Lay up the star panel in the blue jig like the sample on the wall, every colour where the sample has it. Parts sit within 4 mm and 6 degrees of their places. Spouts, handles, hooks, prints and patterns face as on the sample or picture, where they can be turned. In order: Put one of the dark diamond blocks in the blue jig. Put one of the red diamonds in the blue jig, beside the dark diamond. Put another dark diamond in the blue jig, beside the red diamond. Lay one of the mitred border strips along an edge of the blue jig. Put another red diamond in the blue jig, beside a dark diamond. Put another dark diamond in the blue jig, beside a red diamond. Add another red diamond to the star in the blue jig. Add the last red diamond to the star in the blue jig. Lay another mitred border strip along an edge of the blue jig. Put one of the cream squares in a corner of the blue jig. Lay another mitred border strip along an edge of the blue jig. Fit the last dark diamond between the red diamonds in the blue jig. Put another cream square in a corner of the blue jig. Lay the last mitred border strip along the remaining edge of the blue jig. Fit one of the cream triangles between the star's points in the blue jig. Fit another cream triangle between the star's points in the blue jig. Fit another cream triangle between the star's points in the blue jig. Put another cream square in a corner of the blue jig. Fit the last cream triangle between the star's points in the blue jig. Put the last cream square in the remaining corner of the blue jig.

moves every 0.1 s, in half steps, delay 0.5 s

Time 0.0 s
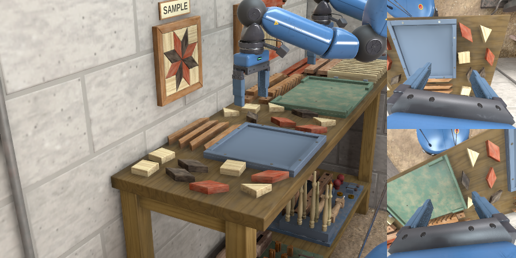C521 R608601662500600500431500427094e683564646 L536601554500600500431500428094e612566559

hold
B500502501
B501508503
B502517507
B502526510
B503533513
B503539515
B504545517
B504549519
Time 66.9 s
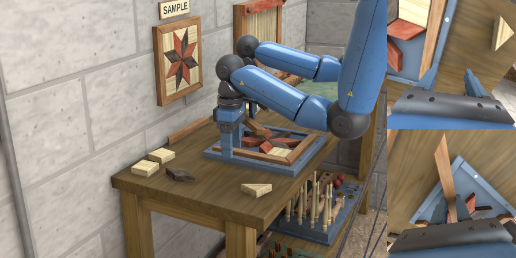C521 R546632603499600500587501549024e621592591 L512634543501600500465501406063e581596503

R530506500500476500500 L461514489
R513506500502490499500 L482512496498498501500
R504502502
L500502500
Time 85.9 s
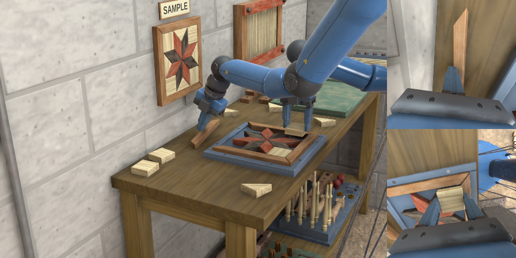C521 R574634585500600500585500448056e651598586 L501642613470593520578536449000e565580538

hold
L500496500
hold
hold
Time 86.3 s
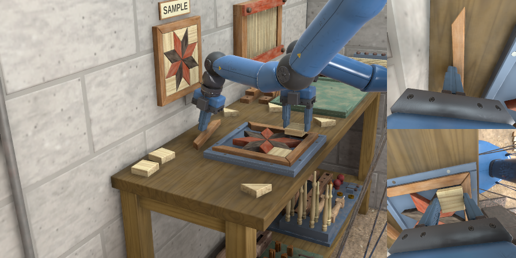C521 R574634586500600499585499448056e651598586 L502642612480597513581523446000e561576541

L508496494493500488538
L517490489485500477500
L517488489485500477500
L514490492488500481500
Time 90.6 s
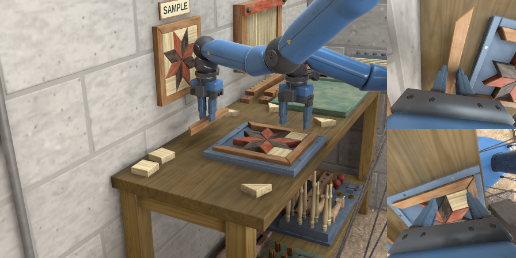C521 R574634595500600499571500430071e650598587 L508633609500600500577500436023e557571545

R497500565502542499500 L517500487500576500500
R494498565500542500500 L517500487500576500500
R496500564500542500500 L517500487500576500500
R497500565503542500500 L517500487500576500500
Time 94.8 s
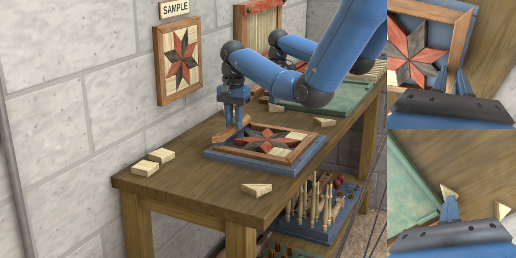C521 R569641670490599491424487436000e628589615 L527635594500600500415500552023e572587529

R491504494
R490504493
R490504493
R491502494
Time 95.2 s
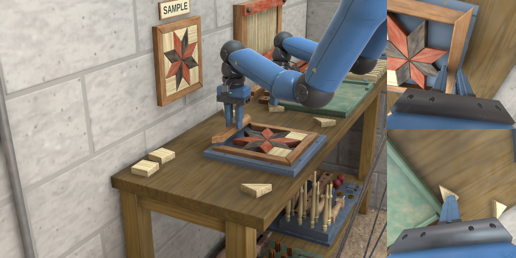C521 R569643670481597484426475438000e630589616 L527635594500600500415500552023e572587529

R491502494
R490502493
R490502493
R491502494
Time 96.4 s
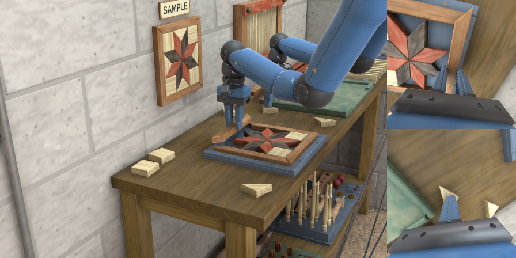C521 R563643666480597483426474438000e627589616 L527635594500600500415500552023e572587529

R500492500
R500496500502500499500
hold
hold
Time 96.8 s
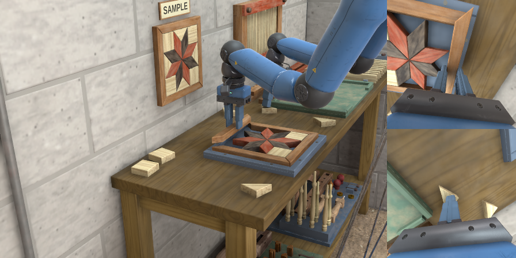C521 R562642665483597485426478437000e626589615 L527635594500600500415500552023e572587529

R505496504507500490540
R509490506515500481540
R508488504517500482540
R505490504513500485540
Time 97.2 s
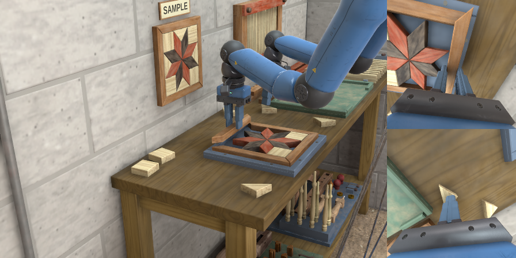C521 R562640665486598488425481437000e625588615 L527635594500600500415500552023e572587529

R504494502508500491540
R501498502503500498536
hold
hold
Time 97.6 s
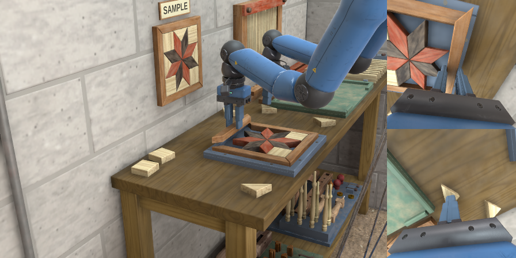C521 R563639666494600495424493436000e624588614 L527635594500600500415500552023e572587529

hold
hold
R499500498 L502504499
R498500497 L501512502
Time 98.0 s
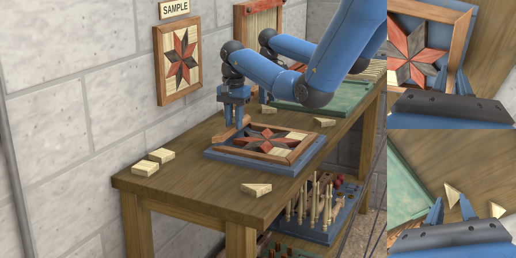C521 R563638667500600500423500436053e623588613 L527635594500600500415500552023e572587529

R494500495 L501516502
R491502494 L501516502
R492510496 L502518499
R496516498 L502518499
R499520498 L502516499
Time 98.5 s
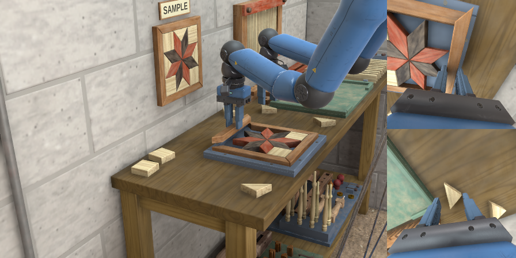C521 R563638667500600500424500436053e623588613 L527636594500600500415500552023e572587529

R500522500 L502514499
R500518500 L500508500
R500512500
R500506500
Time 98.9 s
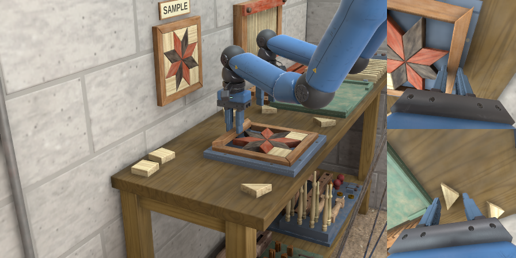C521 R562640666500600500424500436053e622588613 L528640595500600500415500552023e573587529

hold
hold
hold
R502500499500500500482 L499500498500500500528
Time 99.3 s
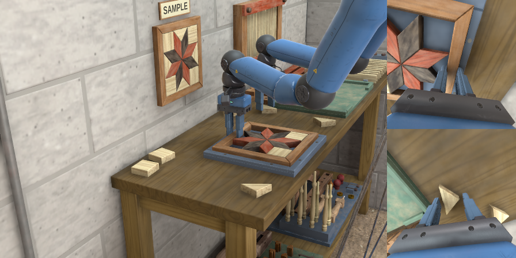C521 R561644666500600500424500436053e622588613 L528642595500600500415500552023e573587529

hold
R500498500
hold
L502500499
R500500500
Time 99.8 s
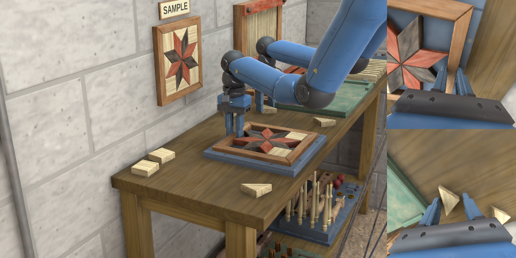C521 R561645666500600500424500436053e622588613 L528642595500600500415500552023e573587529

R500490500 L500494500
R500474500 L499484498
R501458494 L498474491500496500500
R502448483500506500500 L501468479498486501500
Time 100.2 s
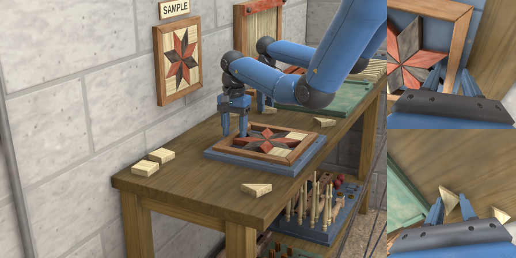C521 R561645666500600500424500436039e622588613 L528642594500600500415500552051e573587529

R504452459499516498500 L506470455498470501500
R504470426499526498500 L508480428500450500500
R506488400500536500500 L508492408500438500500
R507496387500542500500 L507498401500434500500
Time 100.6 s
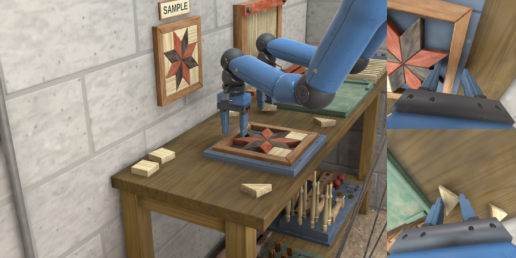C521 R561640665500600500424500436039e622588613 L527639594500600500414500551051e573587528

R507498384498544501500 L509500400500430500500
R507500384498544501500 L509500400500430500500
R508502383497544500500 L509500400500432500500
R507500384497544500500 L510500401499432498500
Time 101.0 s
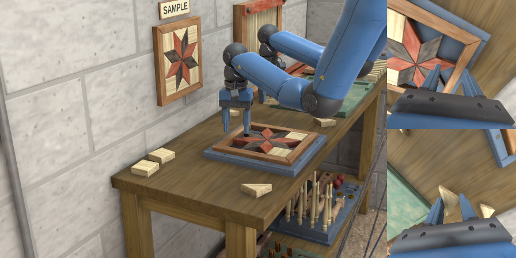C521 R562633651500600501413500451039e626592605 L529635579500600500402500519051e577592518

R506500382500544500500 L510500401497430500500
R506500380500544500500 L509500400498430501500
R506500382497544500500 L507500401500432500500
R507500384497544500500 L507500401499432498500
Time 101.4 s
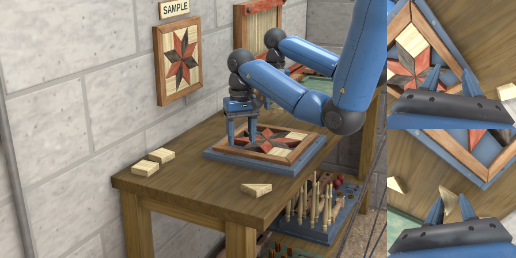C521 R564633625500600500401500483039e635595594 L530634557500600501406500467051e587597503

R507502387498544501500 L509504403497432500500
R505504391498542501500 L508508408498436501500
R504506409497534500500 L507510424498446501500
R502506433499524498500 L503514445500462500500
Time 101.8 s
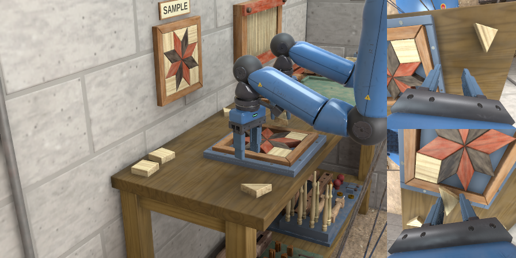C521 R566632595500600500402500521039e641597588 L533634532500600501441501419051e598598494

R501506459500516500500 L502516466499476498500
R499506483498508501500 L499514486
R499504496 L500508497498498501500
hold
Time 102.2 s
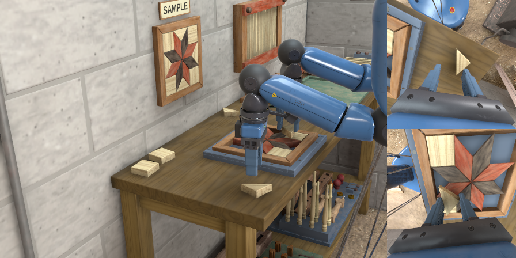C521 R567633576500600500411500546039e643597585 L534636515500600501479500402051e608597490

hold
hold
hold
hold
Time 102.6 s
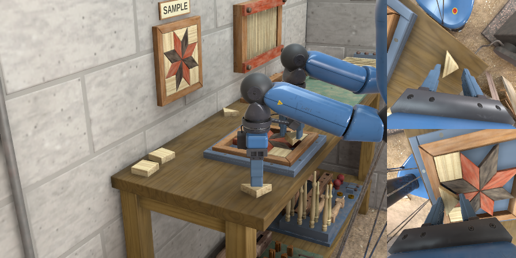C521 R567634570500600500415500552039e643597584 L535639510500600500490500400051e610597491

R500502500 L500502500
R502504499 L500506500
R502506499 L499510498
R502508499 L499512498
R502510499 L500512500
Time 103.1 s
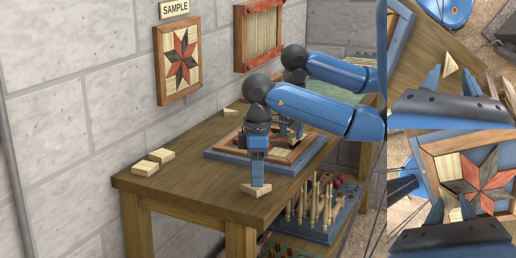C521 R567634570500600500415500552039e643597584 L535639510500600500490500400051e610597490

R501510502 L501510502
R501510502 L500510500
R500508500 L500510500
R500508500 L500510500
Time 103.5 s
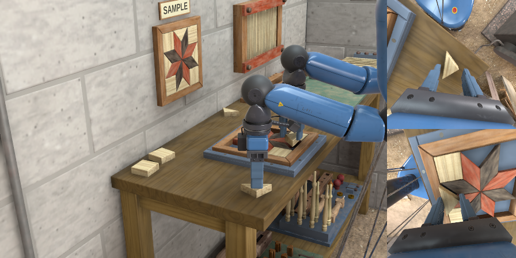C521 R567635570499600500415500552039e643597584 L534640510500600500490500400051e611596490

R500508500 L500510500
R500508500 L500510500
L500506500
hold
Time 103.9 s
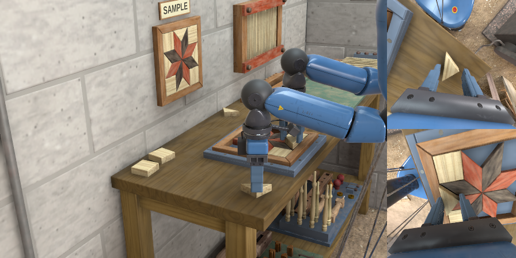C521 R567638570500600500415500552039e644597584 L534643510500600500490500400051e611596490

R500500500
hold
R500500500500500500515 L500500500500500500483
hold
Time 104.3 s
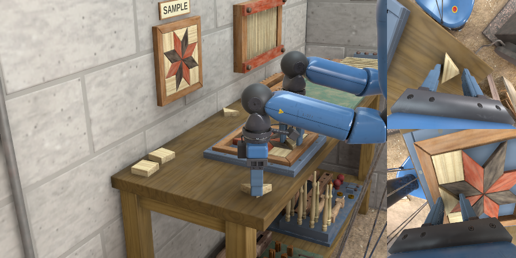C521 R567640570500600500415500552039e644597585 L534645510500600500490500400051e611596490

hold
hold
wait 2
R500498500 L500494500
R500492500 L500480500
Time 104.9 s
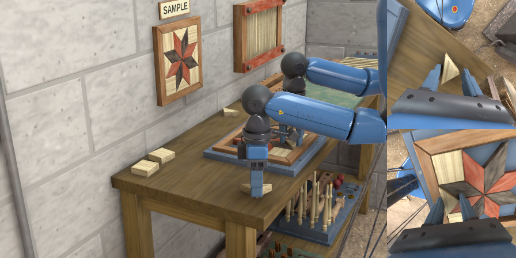C521 R567640570500600500415500552039e644597585 L534645510500600500490500400039e611596490

R501484504500498500500 L500464503
R508478514500488500500 L501452514500494500500
R520478530500476500500 L502448532500486500500
R537484555502456499500 L501464567499474498500
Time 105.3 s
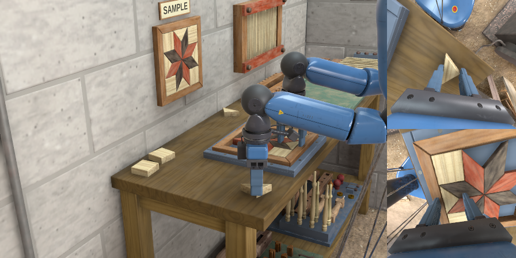C521 R567640570500600500415500552054e644597585 L534645510500600500490500400038e611596490

R551492577502438499500 L499482601499460498500
R558498586500428500500 L500492621502452499500
R562500591500424500500 L500498631503448500500
R562500591500424500500 L501500636503446500500
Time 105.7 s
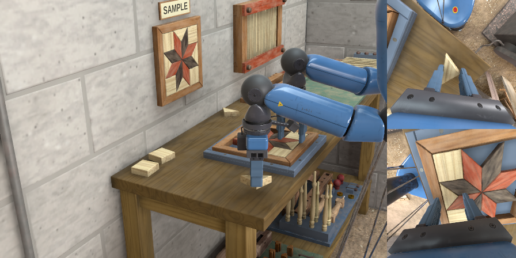C521 R569635573499600500410500544054e646597585 L534635514499600500495500400038e609597490

R561500589502424499500 L499500634502446499500
R560500588502424499500 L500500631502446499500
R558502589502426499500 L498502630501446502500
R556506586503430500500 L499502627501450502500
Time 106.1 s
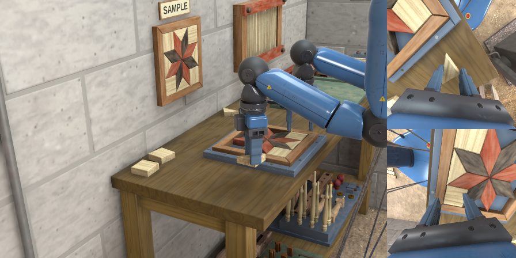C521 R580634589499600500400499501054e659597586 L534633535500600499524499403038e596598494

R554508580503434500500 L500504618503454500500
R543512563502448499500 L499506591503462500500
R530516543502464499500 L499506561502474499500
R514514522502480499500 L497506532502486499500
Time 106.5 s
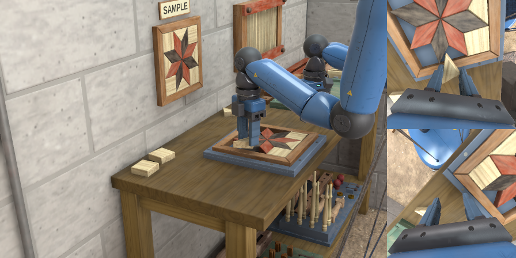C521 R593634609500600499416499446054e665597581 L535633564500600499561499421038e584595509

R506510508 L499504511501494502500
R501504502 L498502501
hold
L500500500
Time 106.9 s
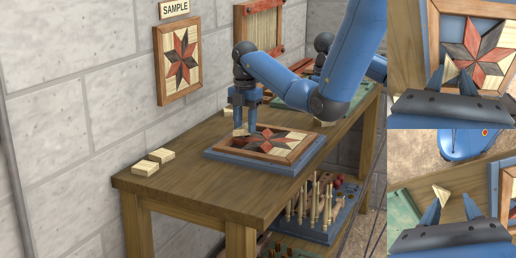C521 R604637624500600499447499415054e665596576 L535634587500600499583500444038e578591523

hold
hold
R500504500 L500502500
R500508500 L499506498
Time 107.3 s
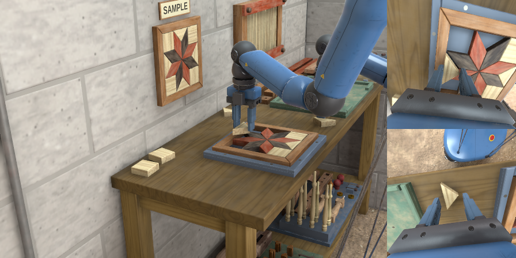C521 R605638626500600500452500412054e665596576 L534635590499600500585501447038e577590524

R500510500 L499508498
R500512500 L500508500
R500512500 L500508500
R500510500 L500508500
